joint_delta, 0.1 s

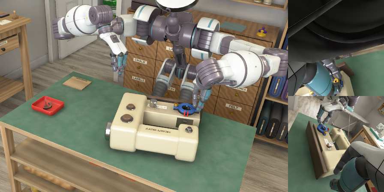R joints 125 45 -62 110 96 -79 3, 687 -70 204, 0 -1 -100, 47 89 0, 5, tips 22 40 153, 24 77 155, 9 54 93. L joints 142 53 -97 86 135 -113 -112, 676 324 138, -2 -2 -100, 90 44 -3, 7, tips 21 -42 153, 34 -68 154, 8 -70 154. Torso joints 276. Base. Camera 1873 537 874, -80 -31 -52, -41 91 8

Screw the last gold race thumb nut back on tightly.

R498501500500500502499500t500500500m500500500 L579457375501494472334493t500488497i498508497m500507497 T501 B500500500
